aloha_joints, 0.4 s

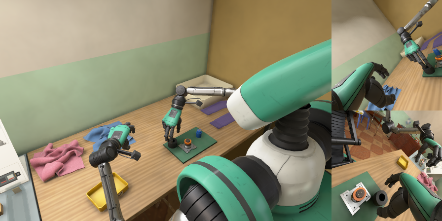R joints 90 23 -91 63 121 -76 -81, 534 -27 880, 0 -1 -100, -43 90 -1, 66, tips 15 6 125, 24 87 126, 6 87 125, -10 41 63, -22 40 57. L joints 15 31 7 117 72 -59 -31, 534 201 969, 43 -38 -82, -61 55 -58, 53, tips 15 -13 124, 23 -81 125, 6 -81 126, -10 -40 66, -22 -39 59. Torso joints 233. Base. Camera -84 403 1530, 71 -44 -55, -54 -84 -2
[0.265, 0.548, 0.116, 2.037, 1.259, -1.033, -0.542, 0.55, 0.015, -0.013, 0.124, 0.023, -0.081, 0.125, 0.006, -0.081, 0.126, -0.010, -0.040, 0.066, -0.022, -0.039, 0.059, 1.577, 0.394, -1.580, 1.108, 2.119, -1.325, -1.407, 0.69, 0.015, 0.006, 0.125, 0.024, 0.087, 0.126, 0.006, 0.087, 0.125, -0.010, 0.041, 0.063, -0.022, 0.040, 0.057, 0.233, 0.000, 0.000, 0.000]

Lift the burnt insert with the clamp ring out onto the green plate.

[0.265, 0.549, 0.117, 2.039, 1.258, -1.034, -0.540, 0.55, 0.015, -0.013, 0.124, 0.023, -0.081, 0.125, 0.006, -0.081, 0.125, -0.010, -0.040, 0.065, -0.021, -0.039, 0.059, 1.651, 0.709, -1.698, 1.606, 1.917, -0.888, -0.696, 0.69, 0.015, 0.006, 0.125, 0.024, 0.087, 0.126, 0.006, 0.087, 0.125, -0.010, 0.041, 0.066, -0.021, 0.040, 0.059, 0.233, 0.000, 0.000, 0.000]
